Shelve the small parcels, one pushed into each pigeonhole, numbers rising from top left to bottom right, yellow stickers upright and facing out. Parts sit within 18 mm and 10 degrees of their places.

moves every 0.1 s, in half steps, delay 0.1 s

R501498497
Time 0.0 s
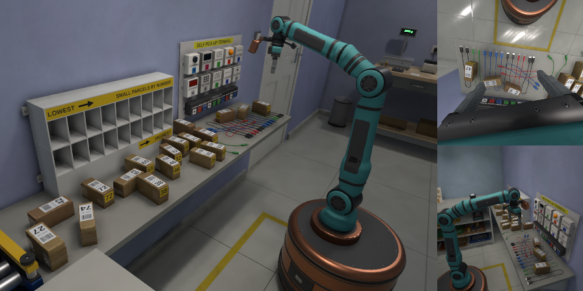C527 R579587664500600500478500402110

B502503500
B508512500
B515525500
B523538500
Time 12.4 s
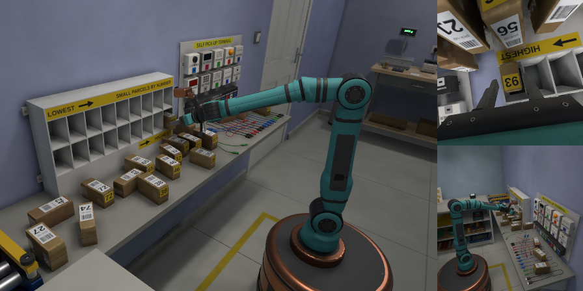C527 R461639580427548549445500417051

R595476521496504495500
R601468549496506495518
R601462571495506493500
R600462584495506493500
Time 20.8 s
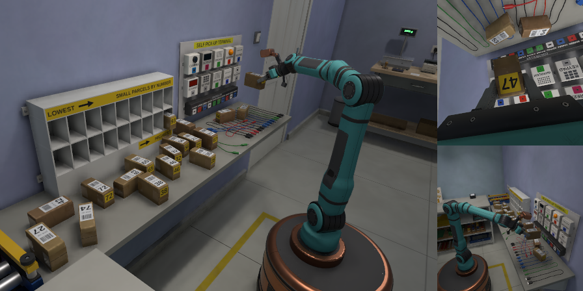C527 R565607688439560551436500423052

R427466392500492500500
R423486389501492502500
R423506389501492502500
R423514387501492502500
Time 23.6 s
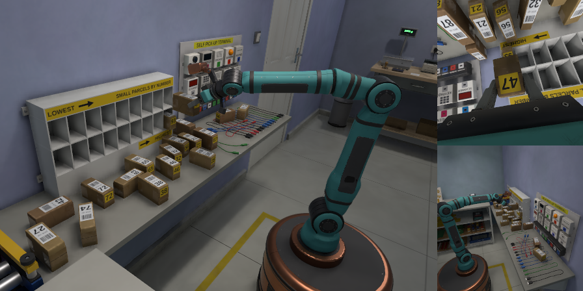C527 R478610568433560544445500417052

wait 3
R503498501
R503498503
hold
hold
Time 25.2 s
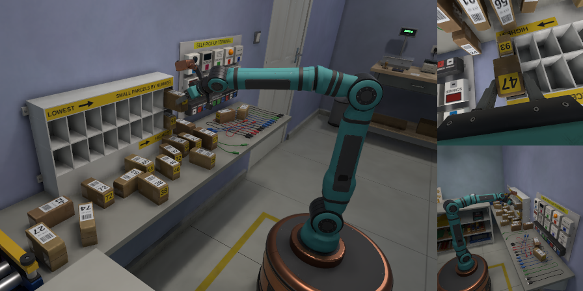C527 R461610579434561544445500417052

R453500533
R463502526
R476506516
R483506511
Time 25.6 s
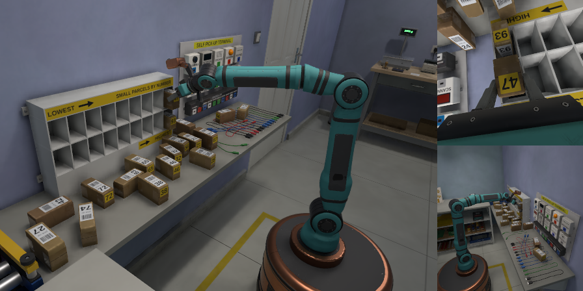C527 R452611585433560544445500417052

R492504506
hold
hold
hold
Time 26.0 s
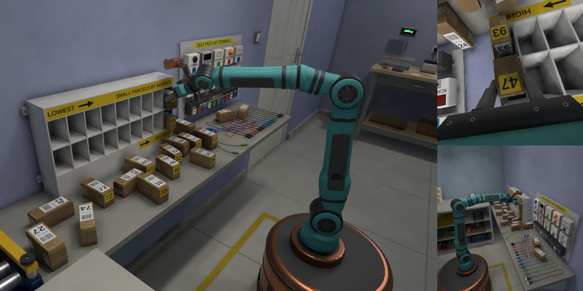C527 R450612586433560544445500417052

R503498501500500500510
R503498501500500500508
hold
hold
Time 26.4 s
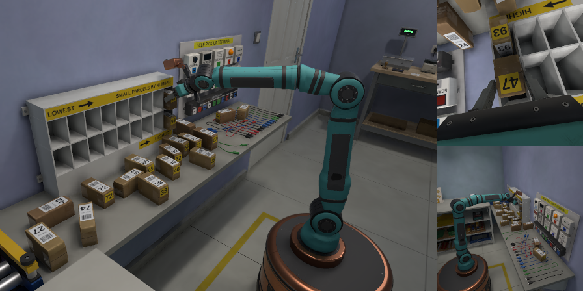C527 R450612587433560544445500417060

R508498494
R521498487
R539496475
R556496464
R572504450
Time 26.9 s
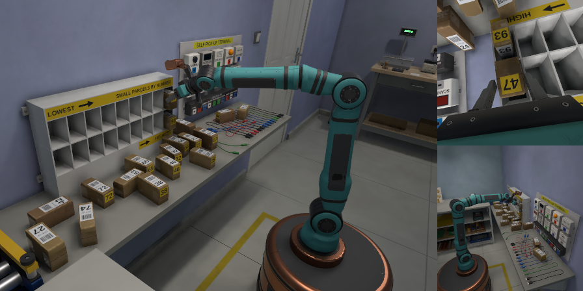C527 R454612584433560544445500417060

R584518441499498498500
R590534435498498496500
R590548435496498495500
R587560433495498493503
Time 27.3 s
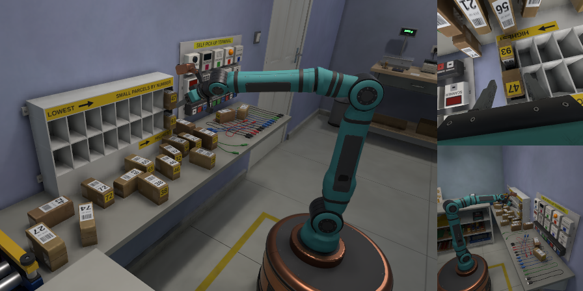C527 R469616574433561543445500416060

R585570434494496492500
R582576436494496492500
R578580437494494492500
R576584438494494492500
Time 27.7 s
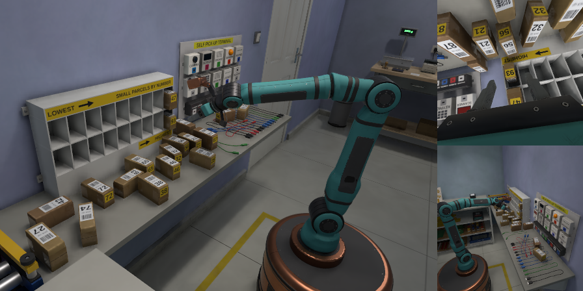C527 R483628562435565540447500415063

R574586439494494492500
R571586442494496492500
R565580447495496493500
R555570455498498494500
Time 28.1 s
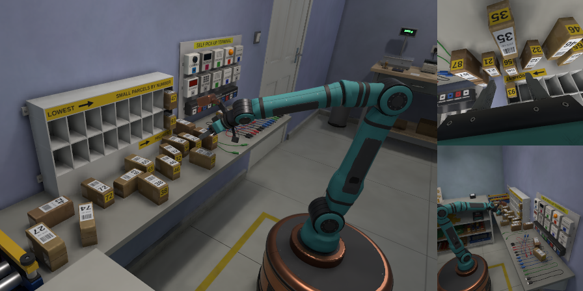C527 R496644552437569536450500414063

R546556466498498494500
R531538476
R517518489
hold
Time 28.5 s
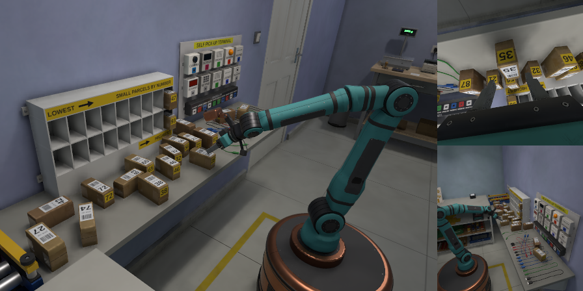C527 R503654546439571535451500413063

hold
R502498499
hold
R500508500500500500496
R496526502
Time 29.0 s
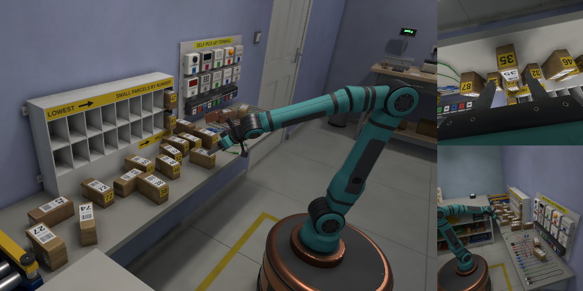C527 R504654546439571535451500413062

R493546505500500500496
R492558506
R493558505500500500496
R495550504
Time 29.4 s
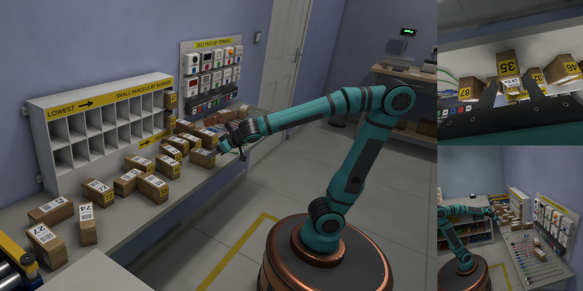C527 R502662547439571535451500413051

R497534503
hold
R500506500
hold
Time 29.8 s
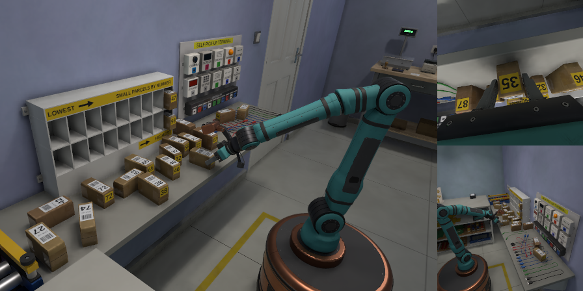C527 R501668547439571535451500413051

R502498499501500502496
hold
R502496499500500500496
hold
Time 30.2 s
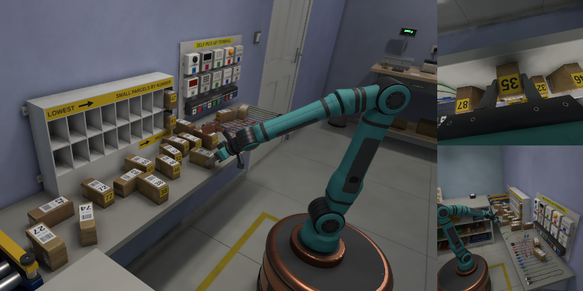C527 R501668547438570535451500413046

R500498500500500500496
hold
R502486499
R501466497
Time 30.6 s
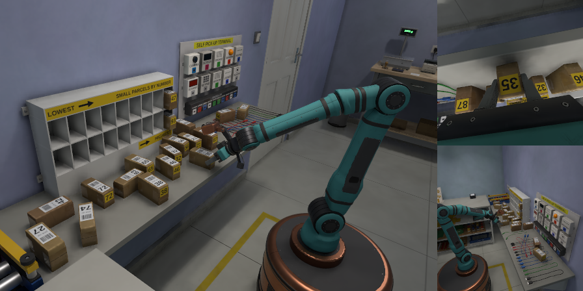C527 R501668547438571535451500413046

R497438493
R492414486500502500500
R483396475500504500500
R475388461500506500500
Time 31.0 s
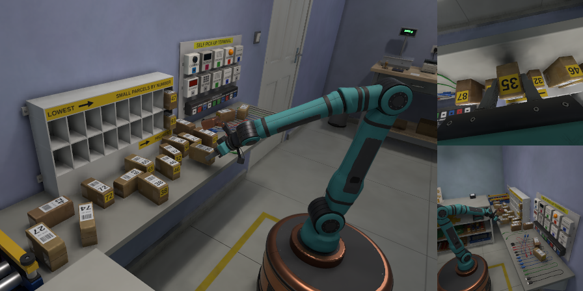C527 R500658546439571535450500413046

R463390448499506503500
R450398443501506502500
R437408437
R423418435500504500500
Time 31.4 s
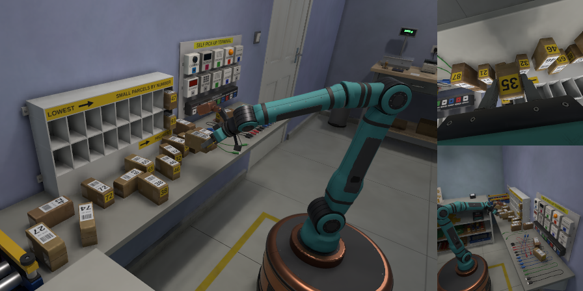C527 R493639537440571538447500415046

R416430433
R408438434
R404446436
R401450435
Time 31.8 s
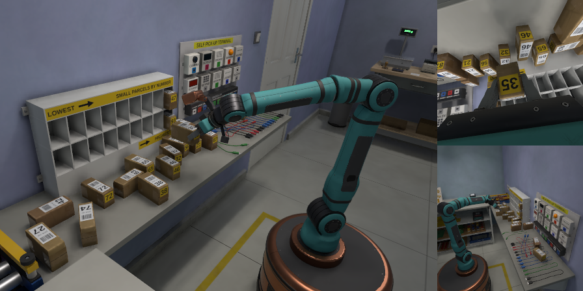C527 R478627525441571538446500416046

R398452438
R396452442501500502500
R396454454
R397458467501502502500
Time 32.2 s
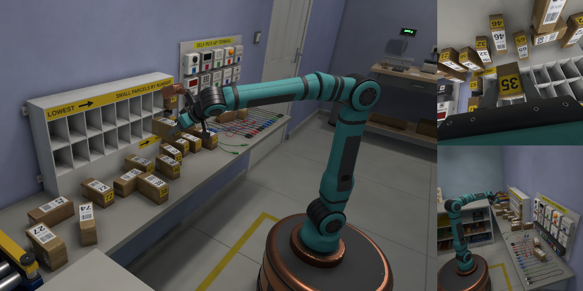C527 R459619514441571539445500416046

R409466484
R425476501
R450486510
hold
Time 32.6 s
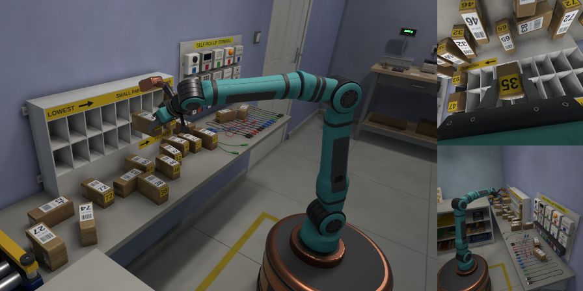C527 R443614511442571539445501417046

R495494504
hold
R503496501
hold
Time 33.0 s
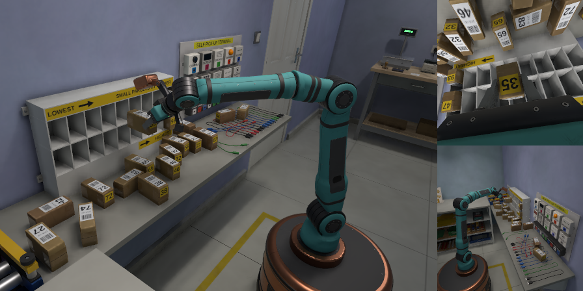C527 R442614512441571539445500417046

R490498508
R474496522
R452496535
R435498547
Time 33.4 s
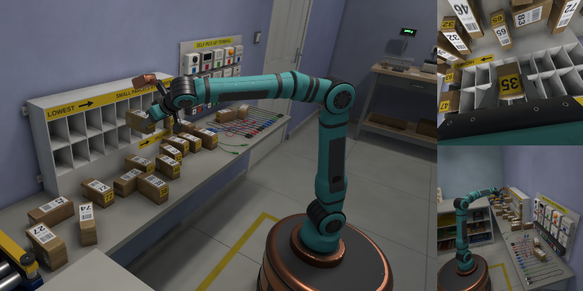C527 R437614515441571539445500417046

R426498552
R425496553
R430496551
R439496545
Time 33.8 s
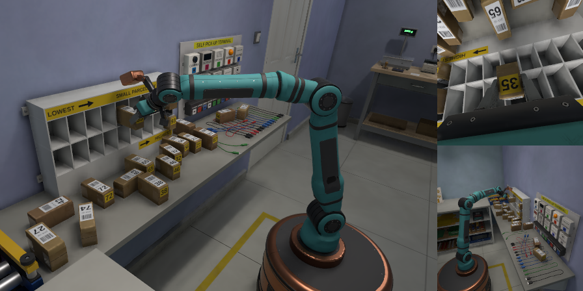C527 R424614523442571539445500417046

R449498539
R458500530
R471504523
R478506516
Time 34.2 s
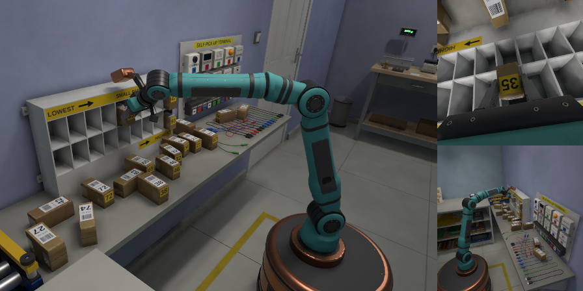C527 R415615529441571539445500417046

R489504509
R496502506
hold
hold
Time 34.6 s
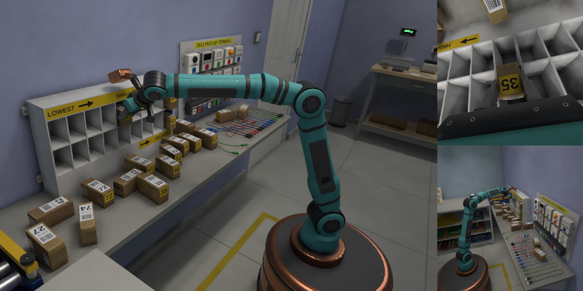C527 R414616530441571539445500417046

hold
R503498501500500500510
R503498501500500500508
hold
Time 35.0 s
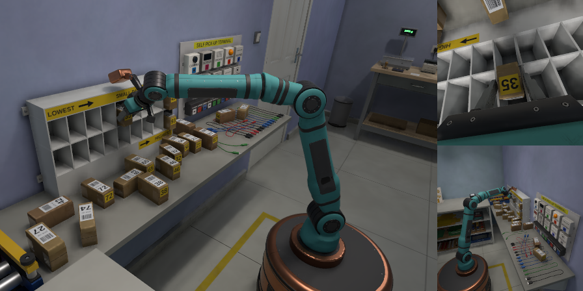C527 R414616530441571539445500417054

hold
R504496500
R515496494
R530496483
R553496467
R569496452498496501500
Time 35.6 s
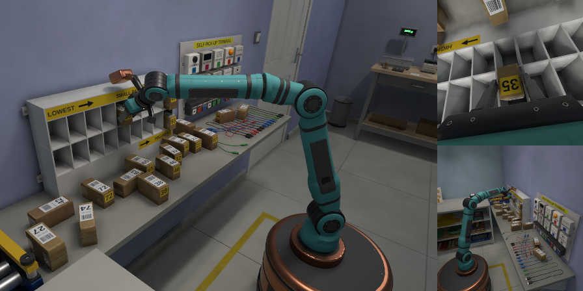C527 R416616528441571539445500417054

R571500436497486499500
R562504424497474497500
R543510415498464496500
R526512416498458494515
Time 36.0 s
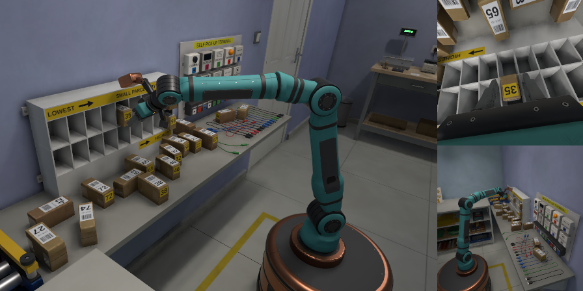C527 R428616517438571533453500412054

R507516419498454494500
R491518426498454494500
R476522432496454495500
R464524435498454494500
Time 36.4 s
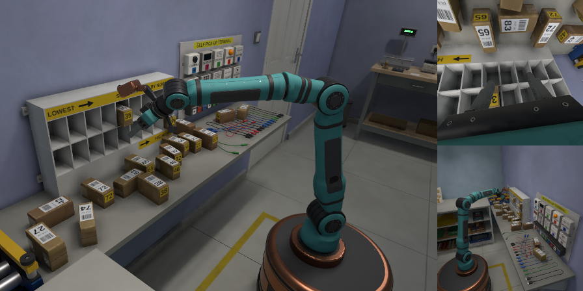C527 R429620503434574515479501402069

R455524439498454496500
R448524442498454496500
R442528444498454496500
R436530446498452496500
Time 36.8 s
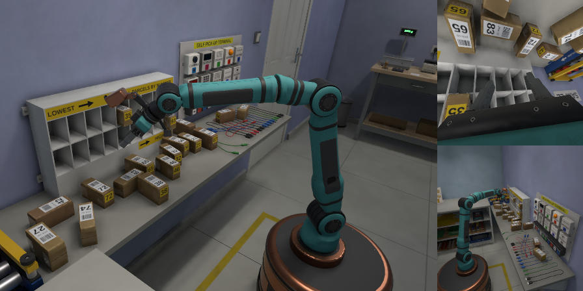C527 R420625491435576496506501400069

R436532444500452496500
R434532445500452496500
R435534443500454496500
R434538441500454496500
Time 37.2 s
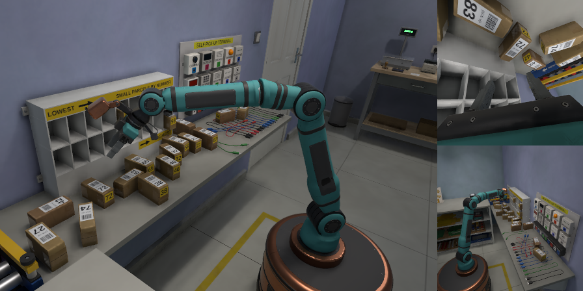C527 R409631481441578479535501406069

R435542438500454496500
R436546436500454496500
R436554434501454497500
R436558429501454497500
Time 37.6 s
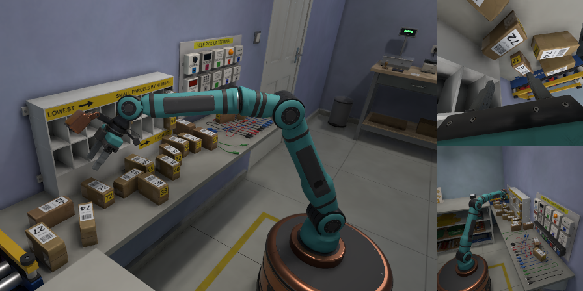C527 R397639470451580465559500419069

R438564428503456497500
R443564431503460497500
R454554441501468497500
R466540456500476500500
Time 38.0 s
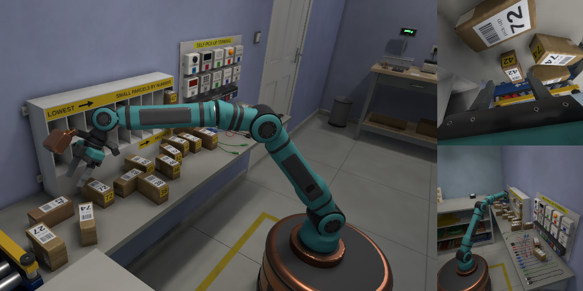C527 R386651457464582455578500438069

R481522475500486500500
hold
hold
hold
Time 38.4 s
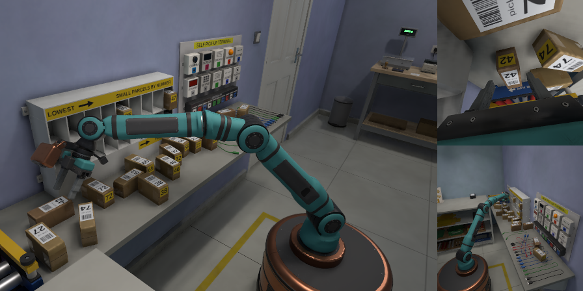C527 R382655453468582453583500445069

hold
R502514499500500500496
R498530496
R498544494500500500496
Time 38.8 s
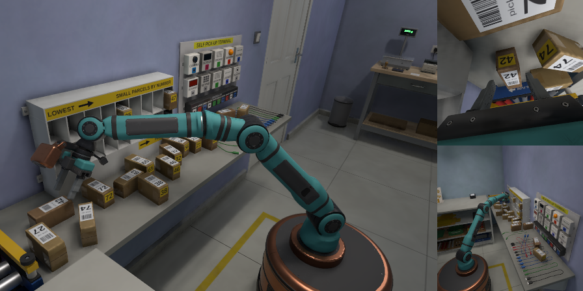C527 R382657452468582452583500445065

R498546494
R500540496498500501496
R500534496
hold
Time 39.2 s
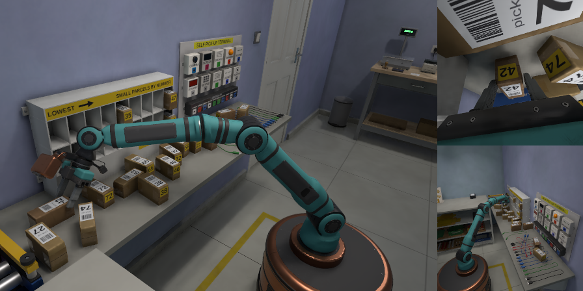C527 R381666451468582452583500445057

R500506500
hold
R503496501500500500496
hold
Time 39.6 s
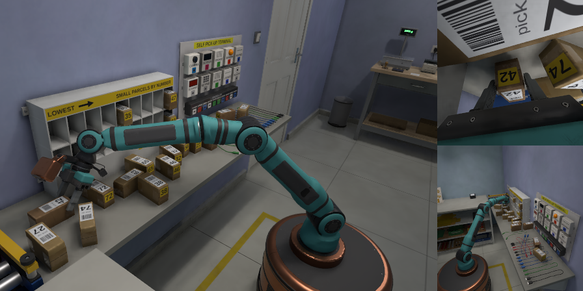C527 R381667451468582452583500444053

R503496501500500500496
hold
R503496501500500500496
R503496501
R503492501
R506474504500502500500
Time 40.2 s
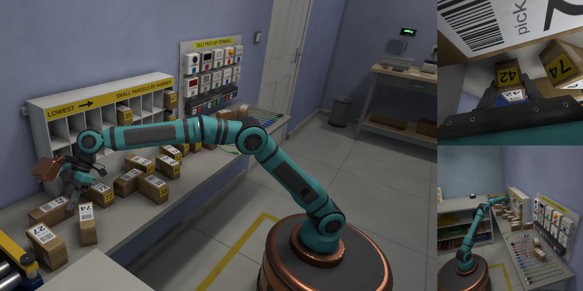C527 R381667451468582452583500444050

R513450510500506500500
R529420523500516500500
R545404535501526502500
R562396546501536502500
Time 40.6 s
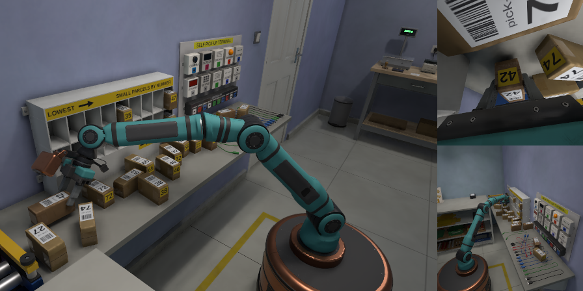C527 R384659453466582454580499440050

R576398553501540502500
R590410560500544500500
R600424564500546500500
R608438566500548500500
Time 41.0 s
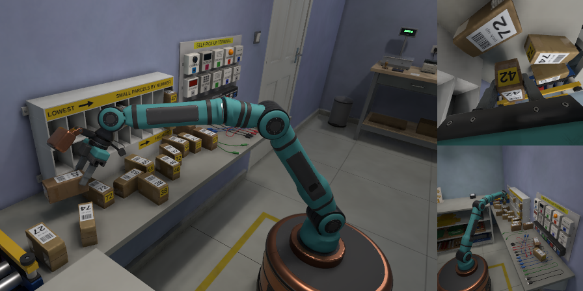C527 R397642462455582464563500422050

R612446566500546500500
R616452566500546500500
R617458568502546499500
R620462569502546499500
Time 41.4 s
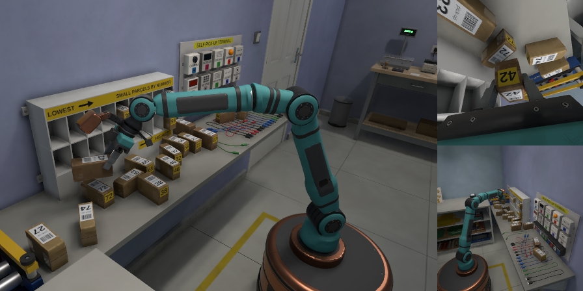C527 R416633474447581477538499407050

R619464572502546499500
R617464577500546500500
R613464583500548500500
R605466591502548499500
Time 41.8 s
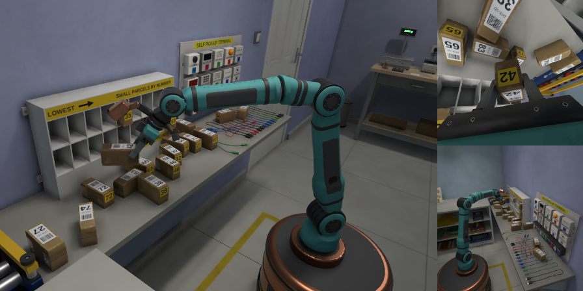C527 R437627487442582493510499401050

R595464597502548499500
R582464609502548499500
R571462618501548497500
R554462629501546497500
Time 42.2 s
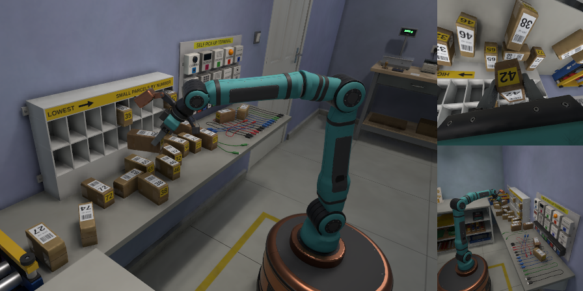C527 R453622504443581510481499402050

R537462636502544499500
R524464635502540499500
R515466626502536499500
R510472606502530499500
